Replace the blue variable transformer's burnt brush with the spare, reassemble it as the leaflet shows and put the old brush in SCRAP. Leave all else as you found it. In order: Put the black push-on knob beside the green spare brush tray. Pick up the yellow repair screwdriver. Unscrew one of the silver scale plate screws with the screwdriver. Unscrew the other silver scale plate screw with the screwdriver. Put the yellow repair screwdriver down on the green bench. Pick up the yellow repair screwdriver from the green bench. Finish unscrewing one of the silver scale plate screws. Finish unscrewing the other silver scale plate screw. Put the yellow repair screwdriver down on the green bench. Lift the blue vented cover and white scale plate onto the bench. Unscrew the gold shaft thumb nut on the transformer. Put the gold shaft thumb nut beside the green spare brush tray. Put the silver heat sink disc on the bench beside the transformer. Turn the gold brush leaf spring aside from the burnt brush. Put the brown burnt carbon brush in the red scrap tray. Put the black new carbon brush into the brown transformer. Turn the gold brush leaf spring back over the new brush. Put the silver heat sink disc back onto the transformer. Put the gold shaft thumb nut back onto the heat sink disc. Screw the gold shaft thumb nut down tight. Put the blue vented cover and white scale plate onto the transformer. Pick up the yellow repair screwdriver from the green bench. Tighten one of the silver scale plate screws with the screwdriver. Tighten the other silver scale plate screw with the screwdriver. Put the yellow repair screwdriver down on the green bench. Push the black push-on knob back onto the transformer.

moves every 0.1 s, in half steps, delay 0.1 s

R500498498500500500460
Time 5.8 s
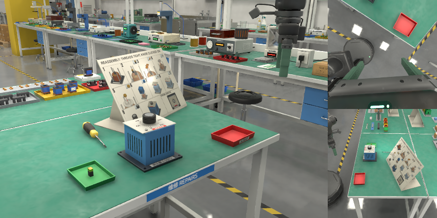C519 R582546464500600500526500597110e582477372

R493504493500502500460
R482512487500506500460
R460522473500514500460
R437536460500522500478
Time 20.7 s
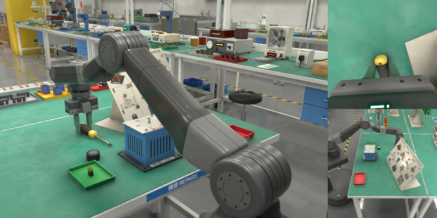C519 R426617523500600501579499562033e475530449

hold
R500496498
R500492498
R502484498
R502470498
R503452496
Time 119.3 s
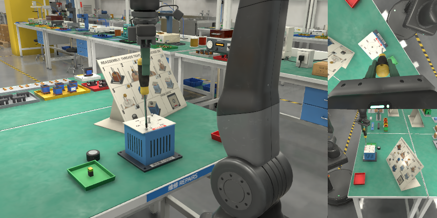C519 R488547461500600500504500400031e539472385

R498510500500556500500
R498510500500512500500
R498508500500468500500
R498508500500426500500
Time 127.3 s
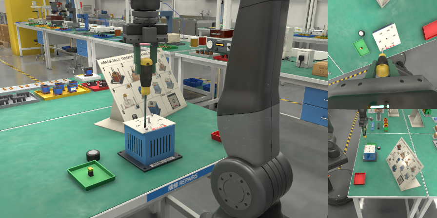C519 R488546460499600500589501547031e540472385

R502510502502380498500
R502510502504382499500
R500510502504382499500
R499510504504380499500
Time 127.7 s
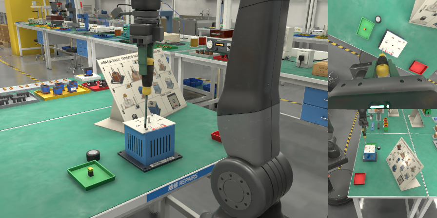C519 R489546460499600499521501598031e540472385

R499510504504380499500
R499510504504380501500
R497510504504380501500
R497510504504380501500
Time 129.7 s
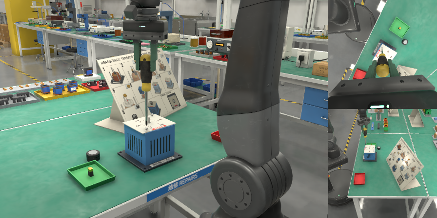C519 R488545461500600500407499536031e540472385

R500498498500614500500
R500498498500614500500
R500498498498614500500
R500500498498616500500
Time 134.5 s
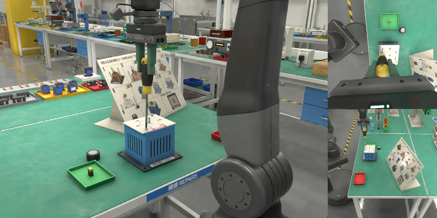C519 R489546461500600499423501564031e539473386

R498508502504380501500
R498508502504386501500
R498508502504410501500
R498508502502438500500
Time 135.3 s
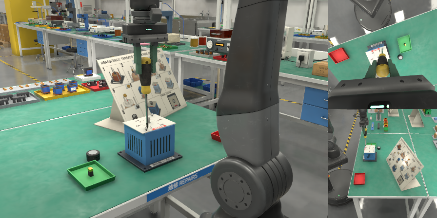C519 R488546461501600499410500456031e539473386

R498496502
R498488500
R500478500502502500500
R493472505502512500500
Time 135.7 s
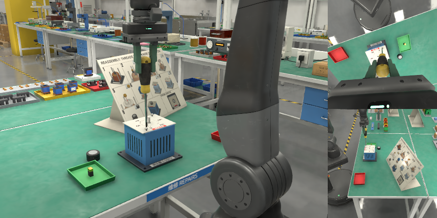C519 R488545461500600500410500456031e539473385

R484470514500528500500
R463480531502562498500
R444494548502594498500
R434500557504608499500
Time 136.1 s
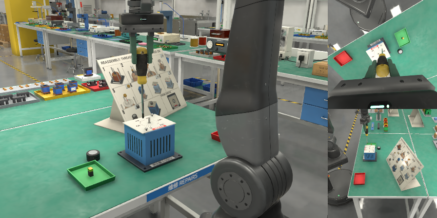C519 R484540465500600501402500479031e536473388

R434502557504612499500
R437508551504612499500
R442518548504612499500
R451532543504612499500
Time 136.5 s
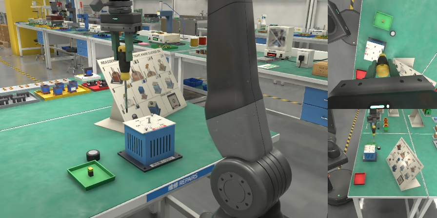C519 R470541477503600502418501558031e523476401

R456546538502614498500
R461558532501614496500
R463566531501612496500
R463568529501612496500
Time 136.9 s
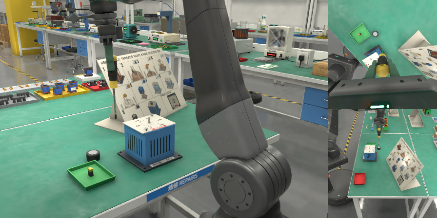C519 R459550485507600500489501599031e510482412

R463568527501610496500
R468570523500594498500
R477566519500572498500
R489554508500540500500
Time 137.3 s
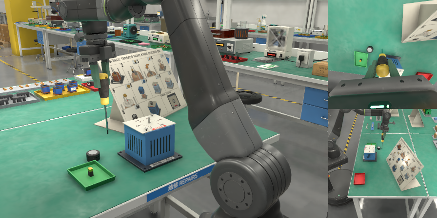C519 R451566492508600494562500578031e501489422

R496542499500514500500
R500528498
R497518504
R492512511
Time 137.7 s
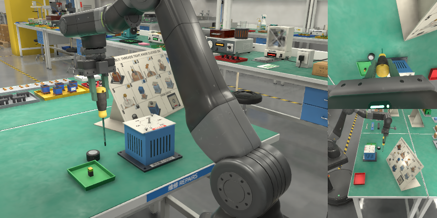C519 R449576493507599492576500565031e498492425

R485510516
R478512525502500502500
R471516532504500503508
R466524539506500503500
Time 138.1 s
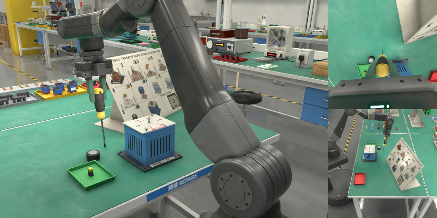C519 R446578497507599492576500565032e494496429

R461530544505500505500
R460540546505500505500
R462548547505498505500
R463554543505498505500
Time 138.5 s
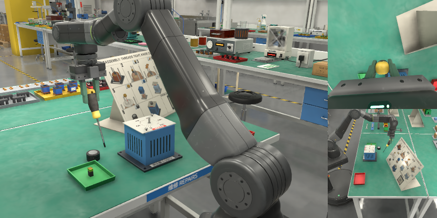C519 R438583507504600495576500565032e488505436

R466558539505500505500
R470560536506500503500
R473560532506500503500
R475562529
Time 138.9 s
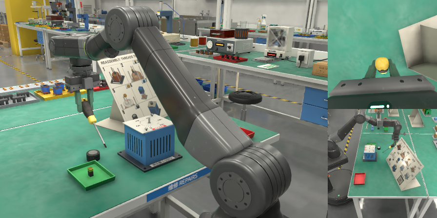C519 R430594516502600498575500566032e481516443

R478560523504500503500
R485556518
R488550512
R493544509
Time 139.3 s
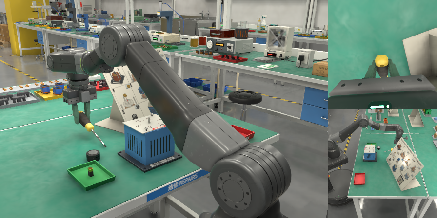C519 R425608521501600500576500566032e476526447

R495536505
R498522502
R500512500
R500504498
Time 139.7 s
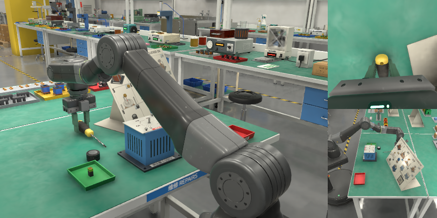C519 R424616523501600500576500566032e474531449

hold
R500498498
hold
R502498498500500502540
R502498498500500502540
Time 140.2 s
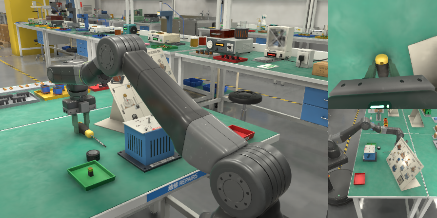C519 R424617523501600500575500566032e474532450

R502498498502500500540
R500498498502500500540
R500498498500500500540
R500498498500500500540
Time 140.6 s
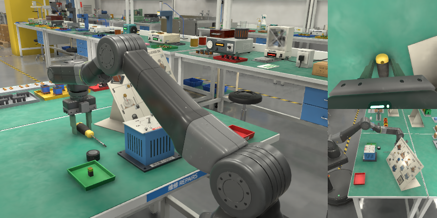C519 R424617523500600500575500566059e474532450

R500498498500500500538
hold
hold
hold
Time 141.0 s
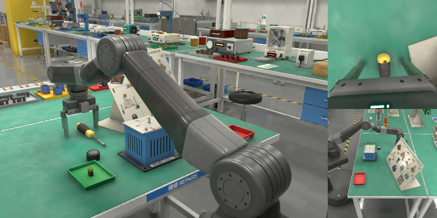C519 R423617523500600500576500566110e474532450

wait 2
R502496498
R502486498
R503474496
R507458491500496500500
R517446482500488500500
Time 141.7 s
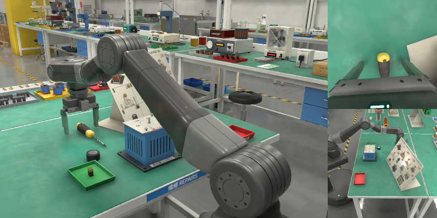C519 R424614523500600500576500566110e475531449

R540438466500472500500
R563438449500458500500
R576440439500450500500
R581442438500446500500
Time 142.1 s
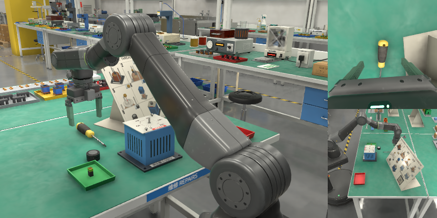C519 R432602516500600500561500579110e482516443

R582442440500444500500
R586440441498444500500
R588442445498444500500
R591444447498444498500
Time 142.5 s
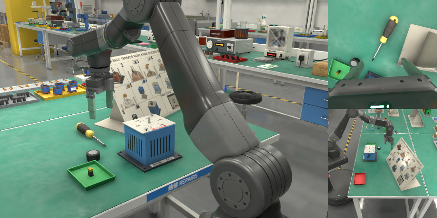C519 R449590504499600500524500597110e496497431

R595456448498444498500
R599472447500444498500
R605488452500446500500
R608494456498446498500
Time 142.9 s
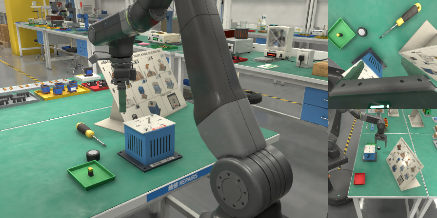C519 R470581493500600500483500598110e511484420

R611498463498444498500
R607498466500446498500
R575500475500464500500
R537502486498482498500
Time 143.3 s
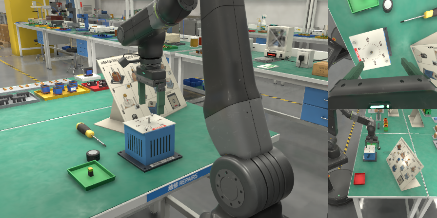C519 R493581485500600499445501583110e524478410

R513502496498492498500
R504500499
hold
hold
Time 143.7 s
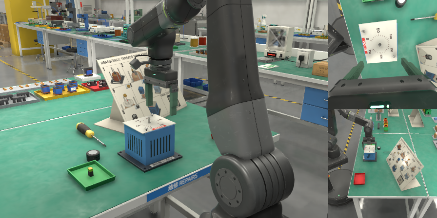C519 R498581484501600498438502578110e526477409

hold
R500502498
R500506498
R500510498
R501514496
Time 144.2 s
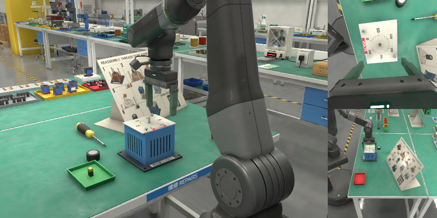C519 R498582484501600498438502578110e526477409

R499518496
R499520496
R500518498500500498500
R500514498
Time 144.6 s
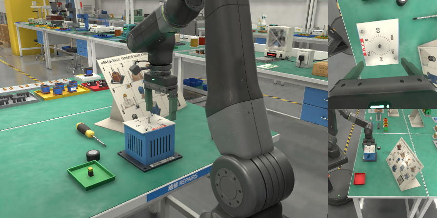C519 R498586484501600498438502578110e525478411

R500510498500500500500
R501506496
hold
R500500498
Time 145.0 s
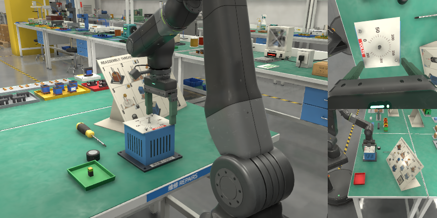C519 R498588483502600498438502578110e524478412

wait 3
R501500496
hold
R501500494
R503500494
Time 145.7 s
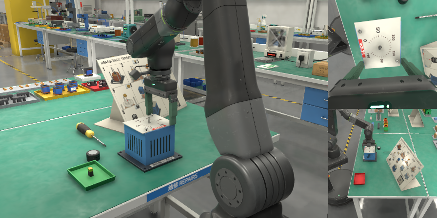C519 R498589483502600498438502578110e524478412

R503498494
R503498494
R503500496
R500502498502500502500
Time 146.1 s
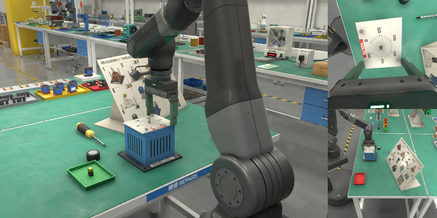C519 R499589482502600498438502578110e524478411

R500504498504500503500
R501504496506500503500
R501504496504500503500
R500504498504500503500
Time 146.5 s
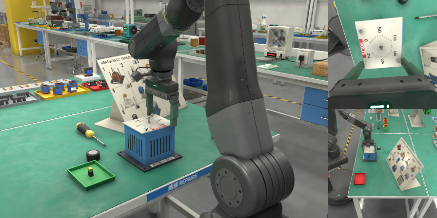C519 R499589482499600502438498578110e525478410

hold
hold
hold
R501504496502500502500
R500506498507500505500
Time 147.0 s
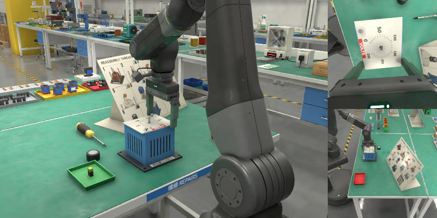C519 R499590482498600503438496578110e525478410

R500508498509500507500
R500508498509500507500
R500506498507500505500
R500506498506500503500
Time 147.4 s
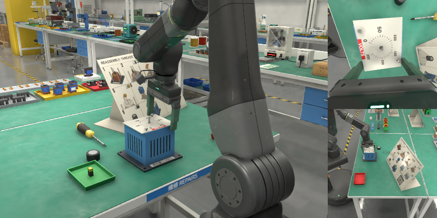C519 R499591483492599509438488578110e527477407

hold
hold
R500502498500500500492
hold
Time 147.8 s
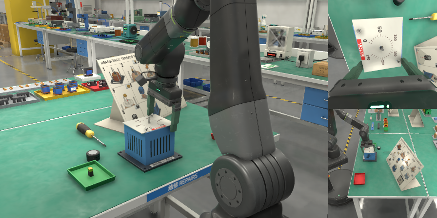C519 R499591483490599512439485577110e528476406

R500504498502500500500
hold
R500502498
hold
hold
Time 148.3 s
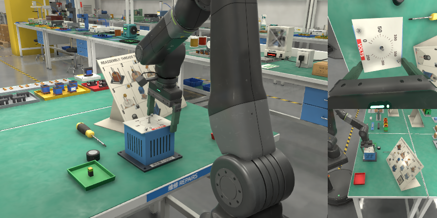C519 R499592483490599513439483577110e528476406

hold
hold
hold
hold
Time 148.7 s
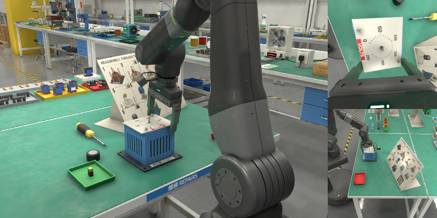C519 R499591483490599513439483577109e528476406

hold
R500498498
R500496498501498496500
R500492498501498494500
R500490498503500494500
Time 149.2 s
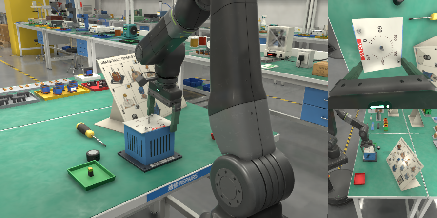C519 R499591483491599513438484577109e528476406

R500488498
R500486498504500499500
R500482498
R500480498
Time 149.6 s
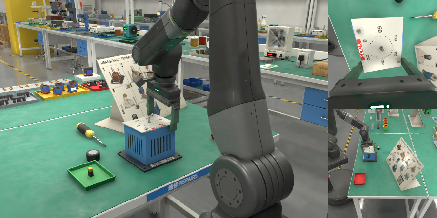C519 R499591483495599514438486577109e527476406

R497484504502500502492
R497488504502500500492
R497490504
hold
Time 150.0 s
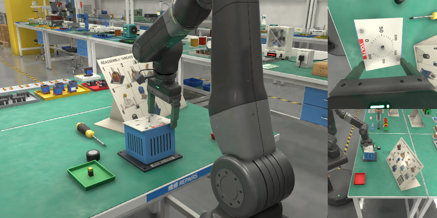C519 R500588482495599514438486577099e529476404

hold
hold
hold
hold
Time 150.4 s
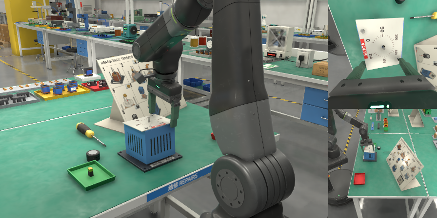C519 R500588482495599514438486577098e529476404

hold
hold
hold
hold
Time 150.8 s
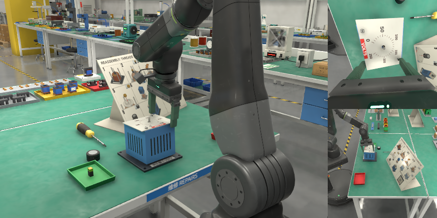C519 R500588482495599514438486577098e529476404

hold
hold
R493496507
hold
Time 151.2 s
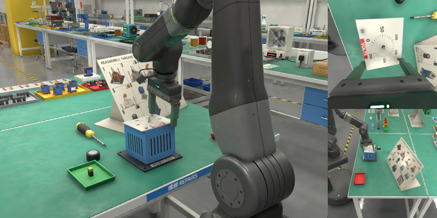C519 R500588482495599514438486577098e529476404

hold
hold
hold
hold
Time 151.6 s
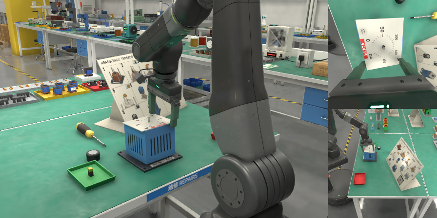C519 R500588482495599514438486577098e529476404

hold
hold
hold
hold
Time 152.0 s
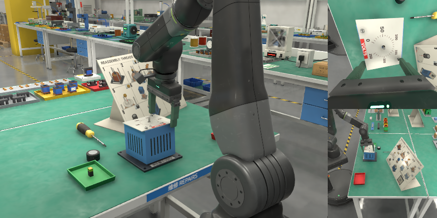C519 R500588482495599514438486577098e529476404

hold
hold
hold
hold
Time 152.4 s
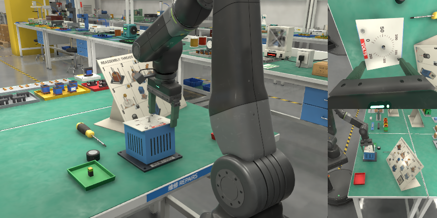C519 R500588482495599514438486577098e529476404

hold
hold
hold
hold
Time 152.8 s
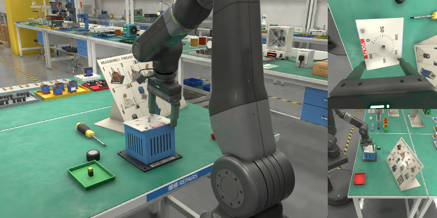C519 R500588482495599514438486577098e529476404

hold
R493496507504500503512
hold
hold
